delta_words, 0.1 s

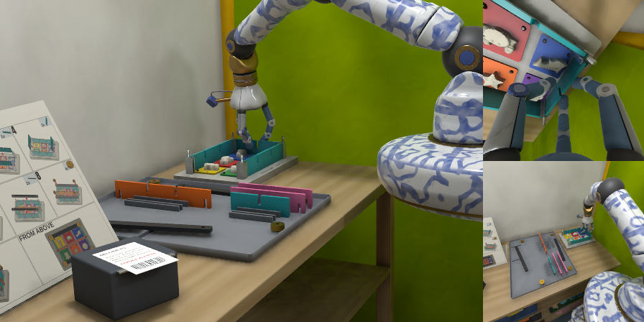R 13 427 1985, 8 99 15, 46 -17 87, 29, tips 0 -22 147, 19 11 147, -20 12 147. Base. Camera 1286, -1 24 97, 100 4 0

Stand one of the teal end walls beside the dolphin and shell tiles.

R up 25 near 5 close 1t500500500i499498500m501499500 B500500500
